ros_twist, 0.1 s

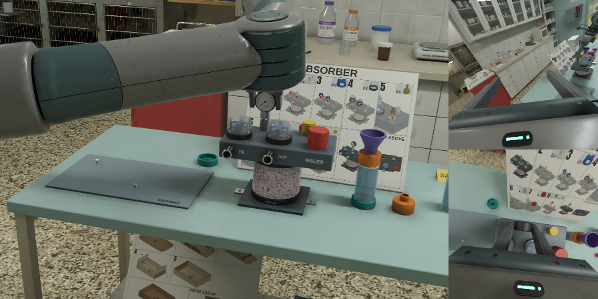R 741 -438 220, 38 5 -92, 15 -99 1, 49. L 600 183 444, 83 -52 -20, -55 -82 -17, 128. Base. Camera -389 -825 575, 85 37 -37, 41 -91 3

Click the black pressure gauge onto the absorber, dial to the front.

right_twist: {linear: {x: 0.004, y: -0.001, z: -0.020}, angular: {x: 0.00, y: 0.00, z: 0.00}}
right_gripper: {position: 0.037}
left_twist: {linear: {x: -0.002, y: 0.003, z: 0.001}, angular: {x: 0.00, y: 0.00, z: 0.00}}
left_gripper: {position: 0.128}
cmd_vel: {linear: {x: 0.000, y: 0.000}, angular: {z: 0.00}}
